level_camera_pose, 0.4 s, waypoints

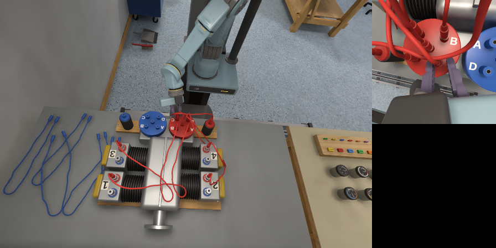R 38 708 425, 19 77 -61, -95 -1 -31, 21. Base. Camera 883, 9 88 46, 99 -10 0
R510677356519577439405499469021 B500500500

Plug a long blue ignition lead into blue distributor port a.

R508653375510595472402505482021
